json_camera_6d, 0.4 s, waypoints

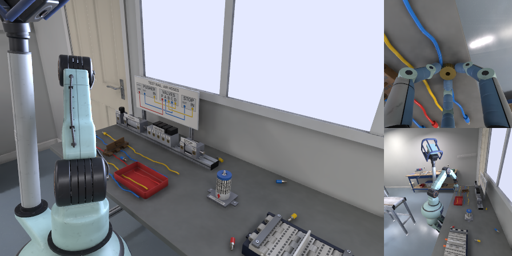R -530 146 1241, -2 92 40, -100 -4 5, 28, tips 0 -23 146, 20 12 146, -18 10 147. Base. Camera 655, 2 -92 -40
{"arm": {"position": [-0.530, 0.146, 1.241], "rotation": [-0.063, 0.399, -0.915, -0.998, -0.042, 0.051], "gripper": 0.028, "thumb": [0.000, -0.023, 0.146], "index": [0.020, 0.012, 0.146], "middle": [-0.018, 0.010, 0.147]}, "base": [0.000, 0.000, 0.000]}

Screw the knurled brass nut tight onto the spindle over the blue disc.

{"arm": {"position": [-0.529, 0.148, 1.241], "rotation": [-0.063, 0.398, -0.915, -0.998, -0.041, 0.051], "gripper": 0.009, "thumb": [0.000, -0.011, 0.142], "index": [0.005, 0.003, 0.140], "middle": [-0.003, 0.002, 0.139]}, "base": [0.000, 0.000, 0.000]}
